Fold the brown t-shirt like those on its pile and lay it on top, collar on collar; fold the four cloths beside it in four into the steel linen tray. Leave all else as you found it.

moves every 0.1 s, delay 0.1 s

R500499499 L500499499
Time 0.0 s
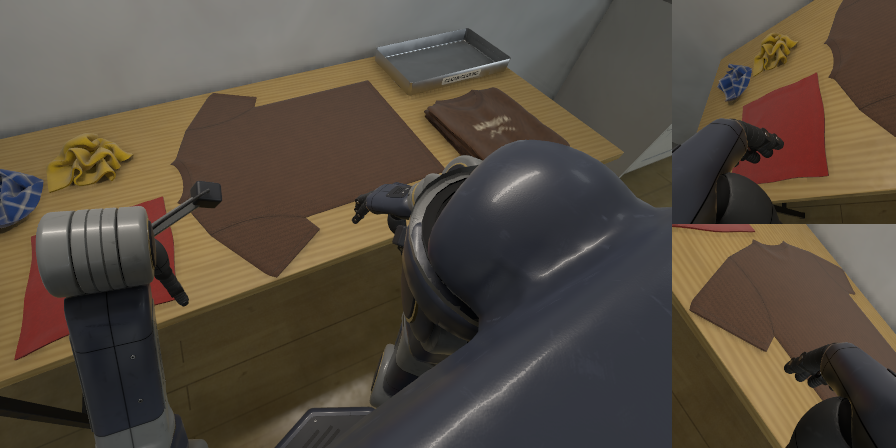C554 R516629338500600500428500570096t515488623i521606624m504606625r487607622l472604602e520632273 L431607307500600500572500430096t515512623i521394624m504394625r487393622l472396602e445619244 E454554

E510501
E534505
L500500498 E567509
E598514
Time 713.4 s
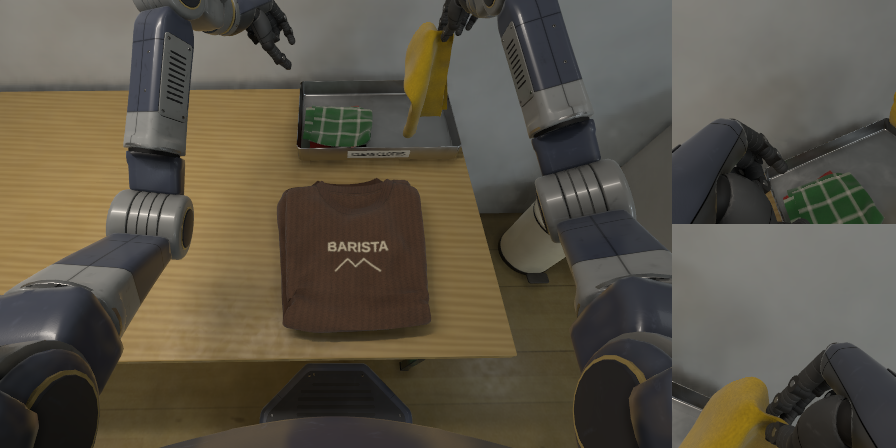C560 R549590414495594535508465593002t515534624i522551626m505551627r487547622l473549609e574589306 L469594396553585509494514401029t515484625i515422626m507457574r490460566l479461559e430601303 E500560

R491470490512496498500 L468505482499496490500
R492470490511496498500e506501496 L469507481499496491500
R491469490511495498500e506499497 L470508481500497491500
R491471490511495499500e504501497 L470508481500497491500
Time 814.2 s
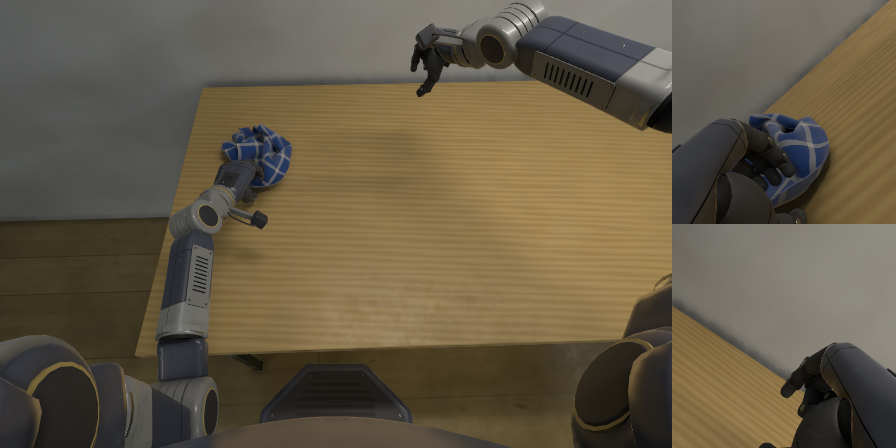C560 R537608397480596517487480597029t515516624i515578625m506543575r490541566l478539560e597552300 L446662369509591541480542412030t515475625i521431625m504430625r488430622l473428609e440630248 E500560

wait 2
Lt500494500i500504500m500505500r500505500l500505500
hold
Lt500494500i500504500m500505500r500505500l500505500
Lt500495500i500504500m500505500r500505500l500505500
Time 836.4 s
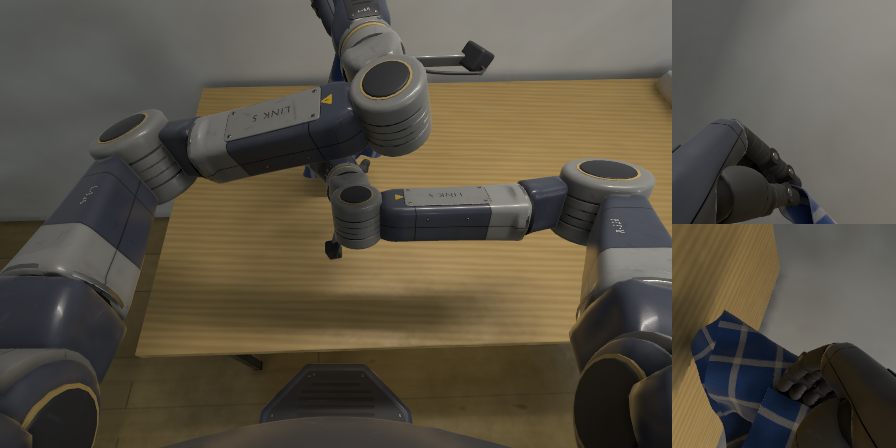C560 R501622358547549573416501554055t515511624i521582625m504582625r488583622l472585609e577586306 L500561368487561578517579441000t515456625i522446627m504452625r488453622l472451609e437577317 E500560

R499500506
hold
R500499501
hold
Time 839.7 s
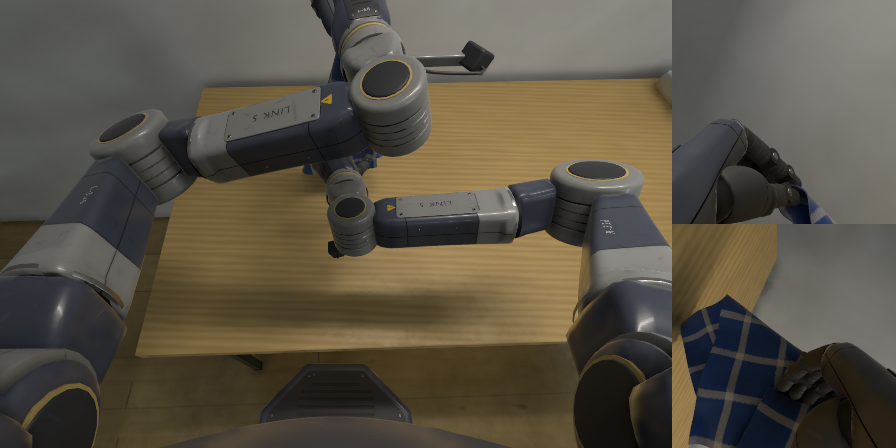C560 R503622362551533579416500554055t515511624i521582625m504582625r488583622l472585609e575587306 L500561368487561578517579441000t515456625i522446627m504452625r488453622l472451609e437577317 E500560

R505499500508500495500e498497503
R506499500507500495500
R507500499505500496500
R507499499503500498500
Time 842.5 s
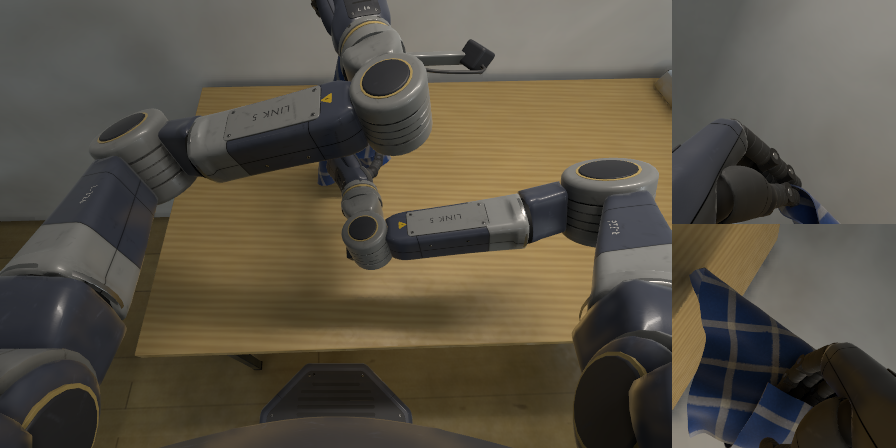C560 R510621362553520582416500554041t515520624i521575625m504576625r488575622l472577609e579585305 L500560368487561578517579441000t515456625i522446627m504452625r488453622l472451609e437577317 E500560

R503499498t500497500l500502500
Rm500501500
hold
hold
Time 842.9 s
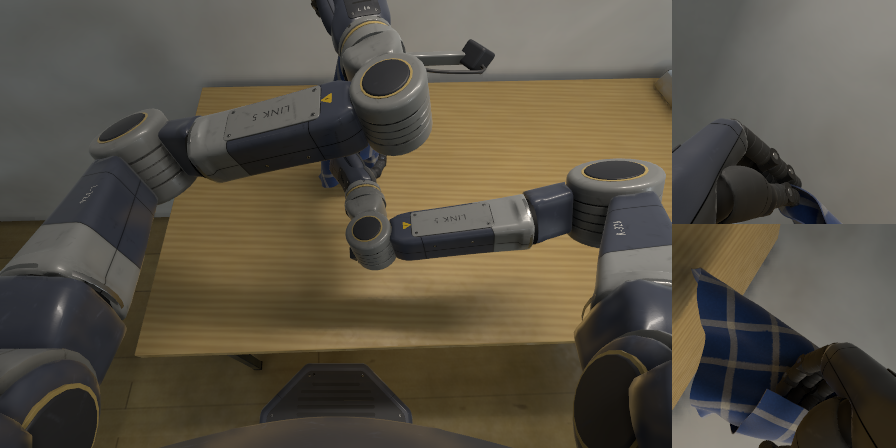C560 R511621361553520582416500554044t515517624i521576625m504576625r488577622l472579609e580585305 L500560368487561578517579441000t515456625i522446627m504452625r488453622l472451609e437577317 E500560

hold
hold
hold
hold
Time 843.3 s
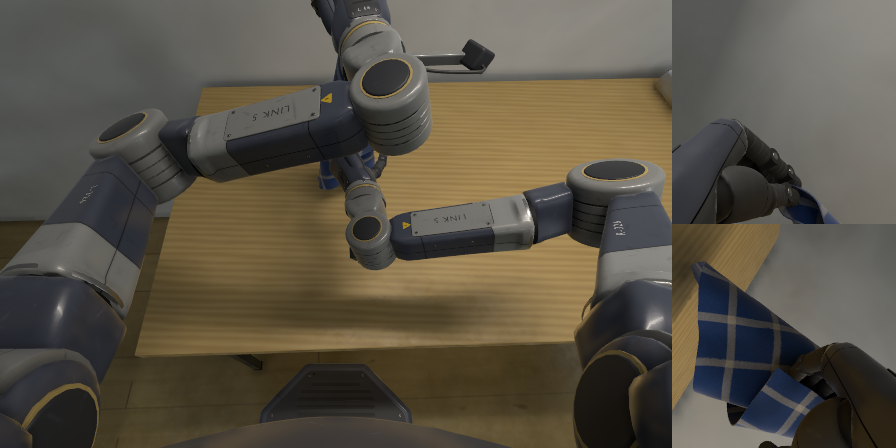C560 R511621361553520582416500554044t515517624i521576625m504576625r488577622l472579609e580585305 L500560368487561578517579441000t515456625i522446627m504452625r488453622l472451609e437577317 E500560

hold
hold
hold
hold
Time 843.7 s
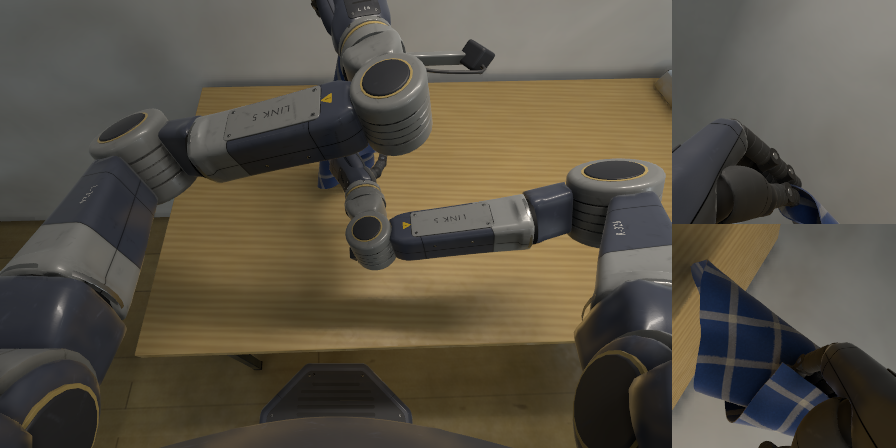C560 R511621361553520582416500554044t515517624i521576625m504576625r488577622l472579609e580585305 L500560368487561578517579441000t515456625i522446627m504452625r488453622l472451609e437577317 E500560

hold
hold
hold
hold
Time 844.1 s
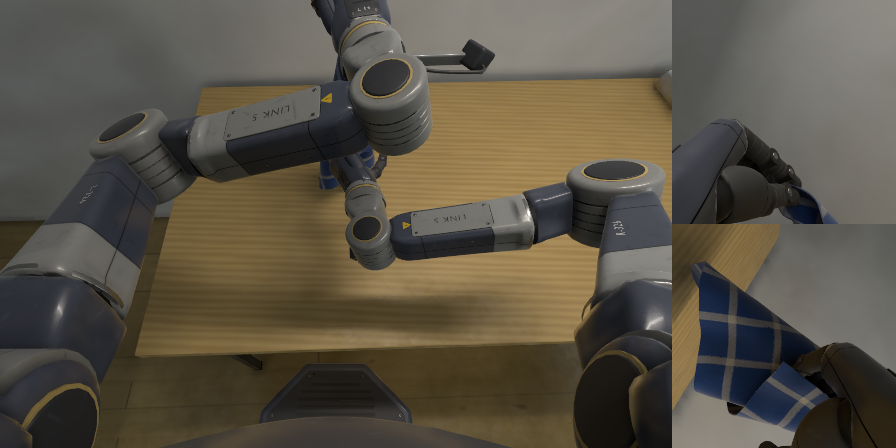C560 R511621361553520582416500554044t515517624i521576625m504576625r488577622l472579609e580585305 L500560368487561578517579441000t515456625i522446627m504452625r488453622l472451609e437577317 E500560

hold
hold
hold
hold
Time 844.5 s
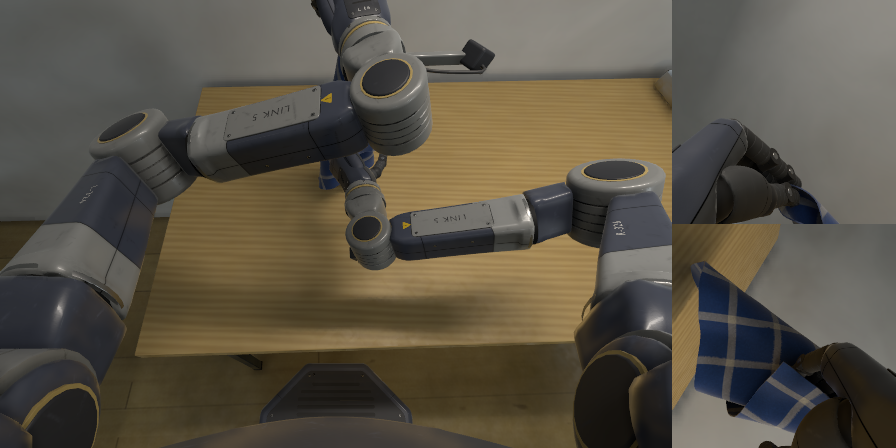C560 R511621361553520582416500554044t515517624i521576625m504576625r488577622l472579609e580585305 L500560368487561578517579441000t515456625i522446627m504452625r488453622l472451609e437577317 E500560

hold
hold
hold
hold
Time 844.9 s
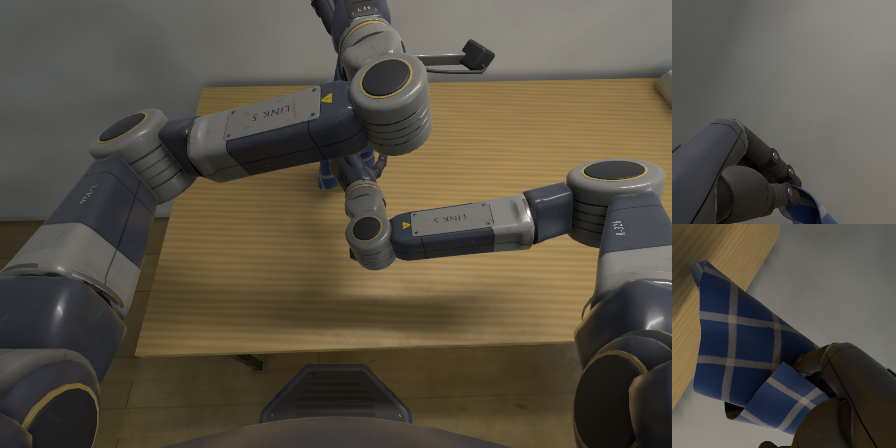C560 R511621361553520582416500554044t515517624i521576625m504576625r488577622l472579609e580585305 L500560368487561578517579441000t515456625i522446627m504452625r488453622l472451609e437577317 E500560

hold
hold
hold
hold
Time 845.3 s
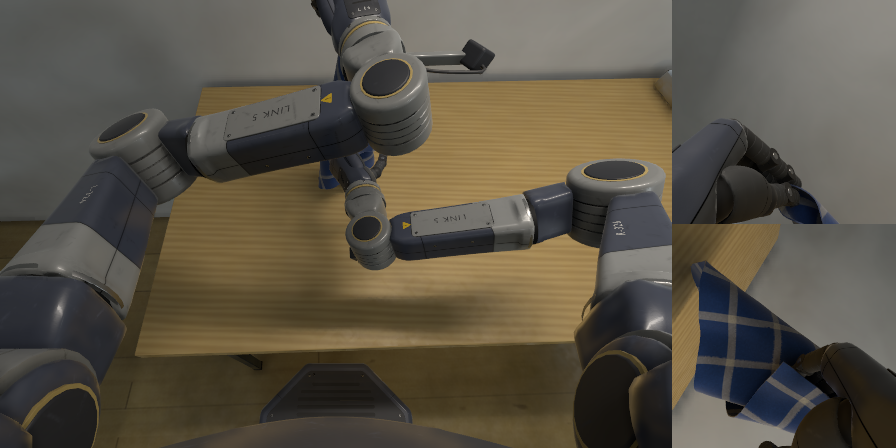C560 R511621361553520582416500554044t515517624i521576625m504576625r488577622l472579609e580585305 L500560368487561578517579441000t515456625i522446627m504452625r488453622l472451609e437577317 E500560

hold
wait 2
R499499499t500505500i500495500m500495500r500495500l500496500
R498499500
Rt500505500m500495500r500495500l500496500
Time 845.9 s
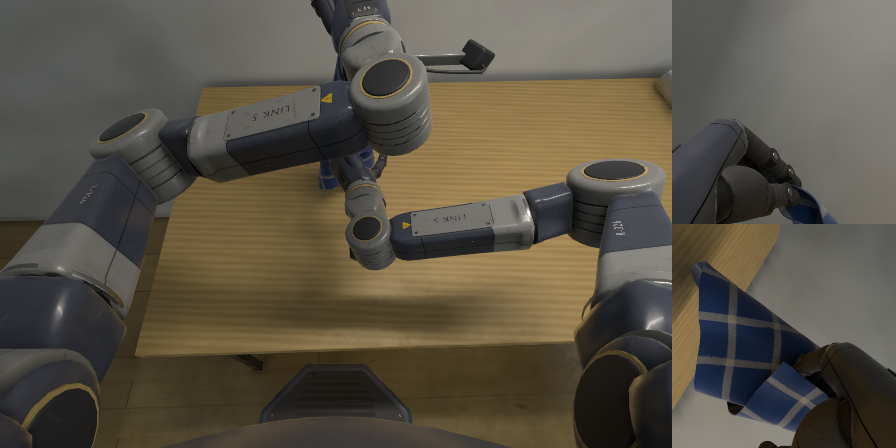C560 R511621361553520582416500554039t515519624i521574625m504574625r488575622l472577609e579585305 L500560368487561578517579441000t515456625i522446627m504452625r488453622l472451609e437577317 E500560

R498499499t500504500i500496500m500495500r500495500l500495500
R498499499t500503500i500496500m500495500r500495500
R497499499t500503500i500496500m500495500r500495500l500495500
Rt500503500i500496500m500495500r500495500l500495500
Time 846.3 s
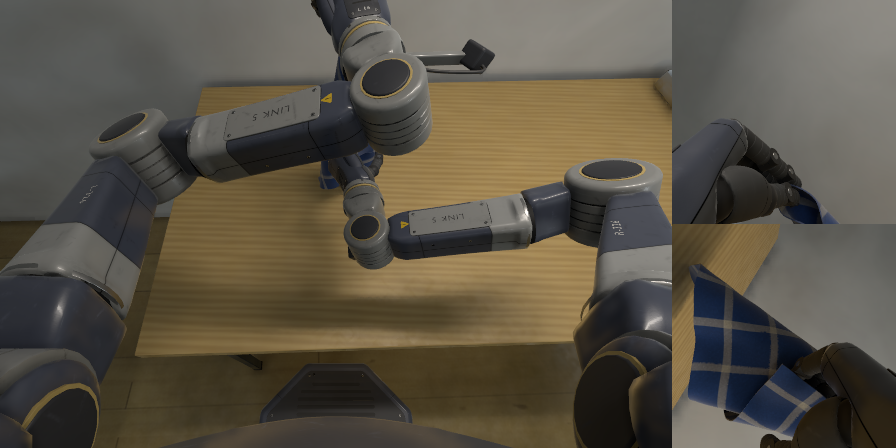C560 R510621362553520582416500554029t515524624i521568625m504568625r488568622l472571609e579585305 L500560368487561578517579441000t515456625i522446627m504452625r488453622l472451609e437577317 E500560

R498499499t500504500i500496500m500495500r500495500l500495500
R498499499i500496500m500495500r500495500l501494500
R498500499t500504500i500495500m500495500r500495500l501494500
R498500499t500504500i500495500m500495500r500495500l500494500
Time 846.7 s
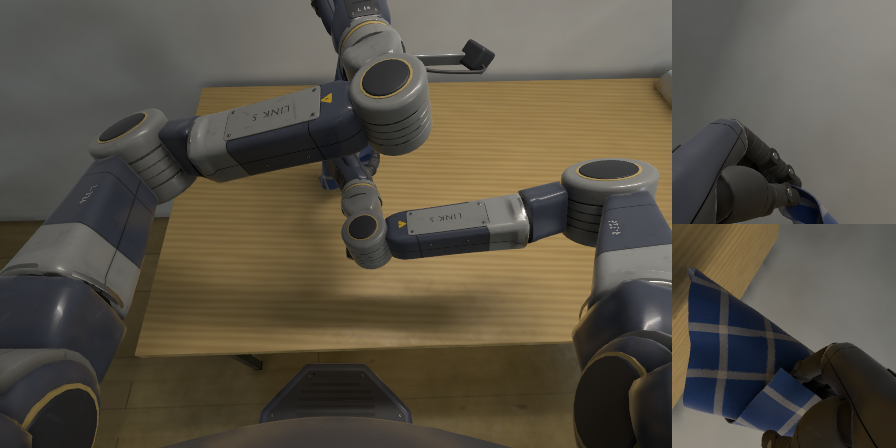C560 R509621362553520582416500554020t515528624i521564625m504562625r488562622l472565609e578585306 L500560368487561578517579441000t515456625i522446627m504452625r488453622l472451609e437577317 E500560

R498499500t500504500i500495500m500495500r500495500l500495500
R498499500t500504500i500495500m500495500r500495500l500494500
R498499499t500504500i500495500m500495500r500495500l500494500
R498499499t500504500i500495500m500495500r500494500l500494500
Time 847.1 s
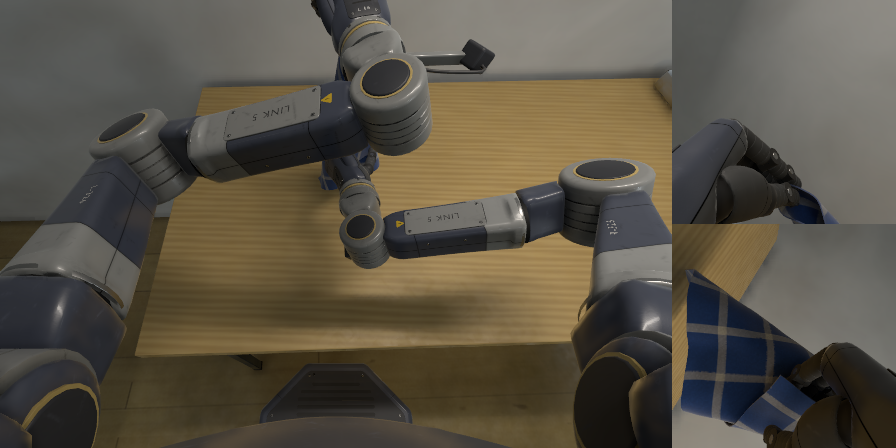C560 R509621362553520582416500554009t515533624i521558625m504556625r488556622l472558610e577586306 L500560368487561578517579441000t515456625i522446627m504452625r488453622l472451609e437577317 E500560

R497499499t500504500i500495500m500495500r500494500l500494500
Rt500504500i500495500m500495500r500494500l500494500
R498499499t499505500i500494499m500495499r500495500
Rt499505500i500494499m500496500
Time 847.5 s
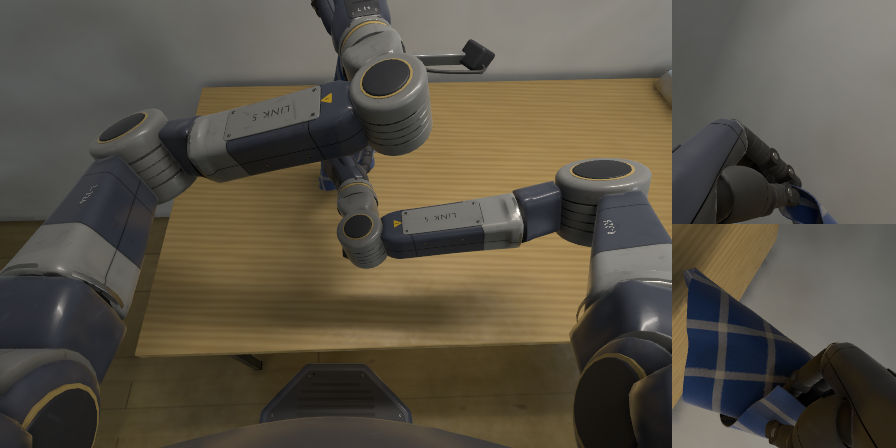C560 R508621362553520582416500554000t515537624i521552626m504549626r488549622l472550610e577586306 L500560368487561578517579441000t515456625i522446627m504452625r488453622l472451609e437577317 E500560

Rt500506500
Rt500507500
Rt501510497i499494498m500497498
Rt503525489i498486494m501493496
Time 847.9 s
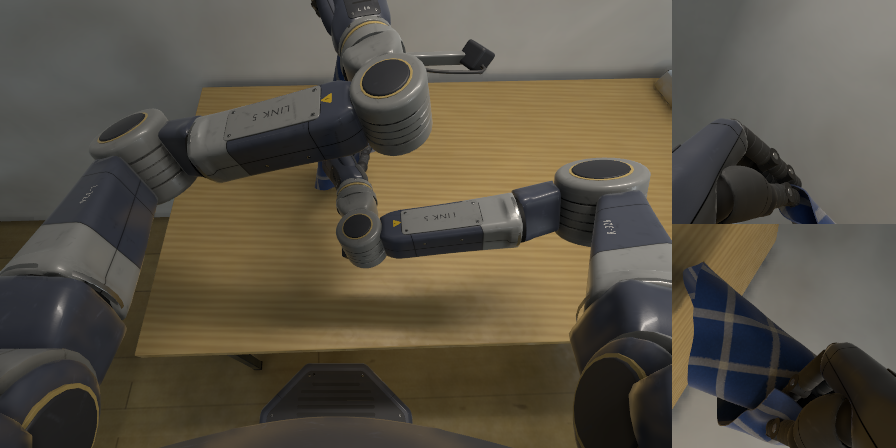C560 R508621362553520582416500554000t515538626i521552626m504548626r488547622l472549610e577586306 L500560368487561578517579441000t515456625i522446627m504452625r488453622l472451609e437577317 E500560

Rt505538479i497478489m501489493
Rt506541477i498476488m501488493
hold
hold
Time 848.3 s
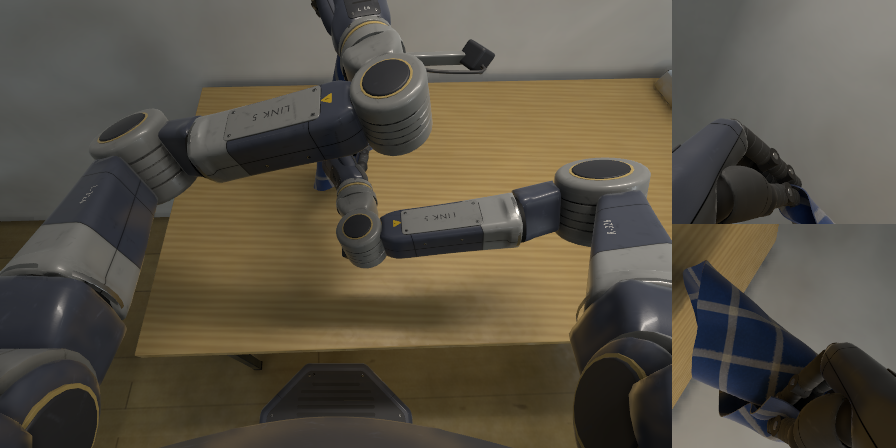C560 R508621362553520582416500554000t515540625i521550625m506548626r488547622l472549610e577586306 L500560368487561578517579441000t515456625i522446627m504452625r488453622l472451609e437577317 E500560

hold
hold
hold
hold
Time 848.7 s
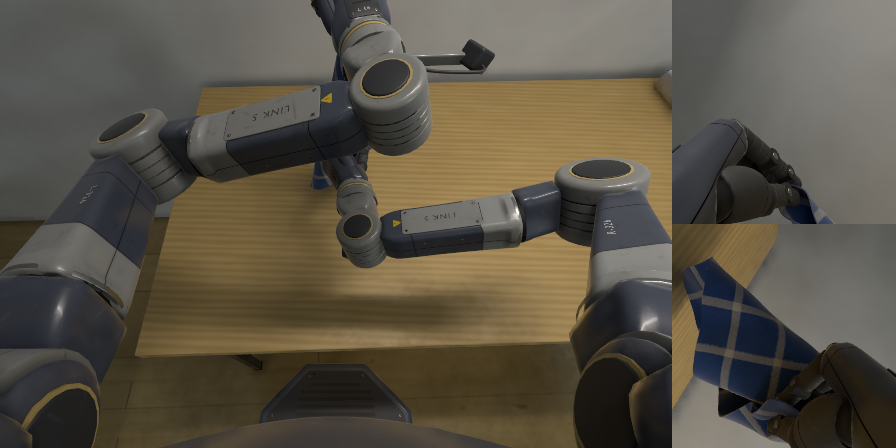C560 R508621362553520582416500554000t515541625i521550625m505548626r488547622l472549610e577586306 L500560368487561578517579441000t515456625i522446627m504452625r488453622l472451609e437577317 E500560

hold
hold
hold
hold
